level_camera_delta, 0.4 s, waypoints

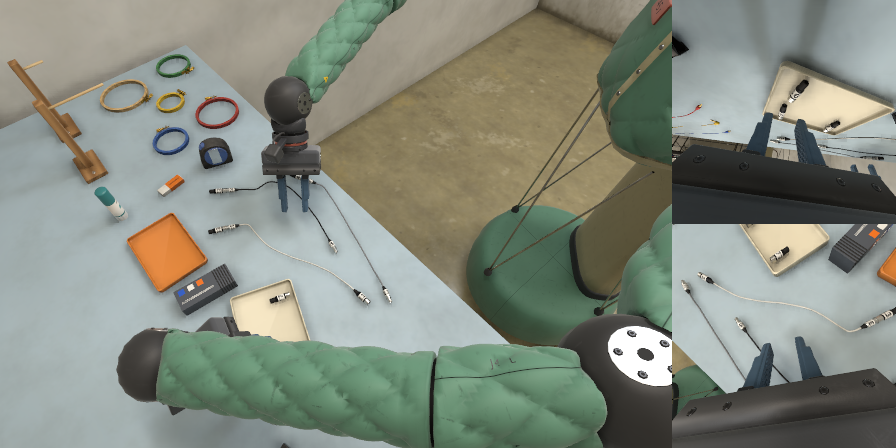R -108 666 478, -2 85 -53, -100 -1 2, 32. L -136 671 178, 50 82 27, -47 0 88, 32. Camera 1527, -3 84 54, 100 3 0

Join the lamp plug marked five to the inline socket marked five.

R558507467500444500500 L500500500500500500500
